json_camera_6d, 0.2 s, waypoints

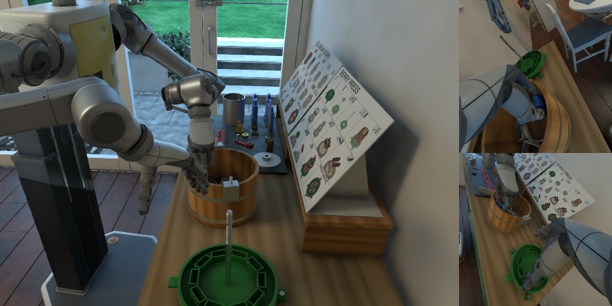R -119 84 669, -2 87 50, 79 -30 54, 104, tips 9 -10 133, 25 112 135, 6 113 135, -11 113 131. L -90 48 957, -2 87 50, -21 -49 85, 21, tips 14 -25 134, 16 -77 136, 7 -48 78, -11 -44 71. Base. Camera 1463, 2 -87 -50
{"right": {"position": [-0.119, 0.084, 0.669], "rotation": [-0.619, -0.401, 0.676, 0.786, -0.296, 0.543], "gripper": 0.104, "thumb": [0.009, -0.010, 0.133], "index": [0.025, 0.112, 0.135], "middle": [0.006, 0.113, 0.135], "ring": [-0.011, 0.113, 0.131]}, "left": {"position": [-0.090, 0.048, 0.957], "rotation": [-0.978, 0.085, -0.188, -0.205, -0.493, 0.845], "gripper": 0.021, "thumb": [0.014, -0.025, 0.134], "index": [0.016, -0.077, 0.136], "middle": [0.007, -0.048, 0.078], "ring": [-0.011, -0.044, 0.071]}, "base": [0.000, 0.000, 0.000]}

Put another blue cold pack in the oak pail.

{"right": {"position": [-0.119, 0.084, 0.670], "rotation": [-0.618, -0.402, 0.676, 0.786, -0.299, 0.541], "gripper": 0.104, "thumb": [0.009, -0.010, 0.133], "index": [0.025, 0.112, 0.135], "middle": [0.007, 0.113, 0.135], "ring": [-0.011, 0.113, 0.131]}, "left": {"position": [-0.090, 0.036, 0.950], "rotation": [-0.978, 0.085, -0.188, -0.205, -0.493, 0.845], "gripper": 0.024, "thumb": [0.014, -0.023, 0.134], "index": [0.016, -0.079, 0.136], "middle": [0.007, -0.048, 0.080], "ring": [-0.011, -0.044, 0.071]}, "base": [0.001, 0.000, 0.000]}
